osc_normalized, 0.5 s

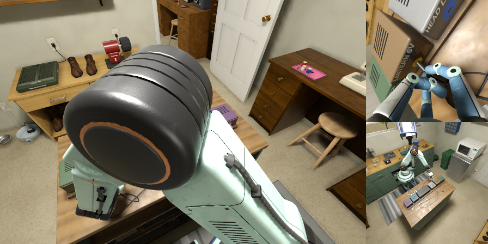R 387 310 914, 61 2 -80, -79 -3 -61, 15, tips 0 28 102, 5 2 139, -11 5 147. Base. Camera 42 176 1527, 60 -28 -75, -43 -90 0

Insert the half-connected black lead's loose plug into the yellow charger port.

[-0.014, 0.001, 0.012, 0.000, 0.000, 0.000, 0.82, 0.000, 0.000, 0.000, 0.000, 0.000, 0.000, 0.000, 0.000, 0.000, 0.000, 0.000, 0.000]
